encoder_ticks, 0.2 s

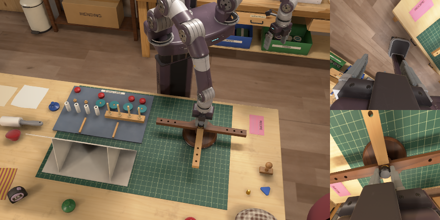R joints -7 36 58 64 0 23 43, 440 -145 101, -1 0 -100, -60 -80 1, 31. L joints 35 14 7 134 0 25 -35, 285 345 313, 0 0 -100, 0 -100 0, 94. Torso joints 938. Base. Camera 1168 -665 1311, -57 25 -78, 42 91 -1
1973,2456,2706,2777,2051,2306,2540,31,2444,2209,2125,3576,2047,2330,1652,94,938,0,0,2048

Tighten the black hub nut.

1969,2457,2704,2781,2038,2304,2881,0,2445,2210,2125,3576,2047,2330,1652,94,938,0,0,2048
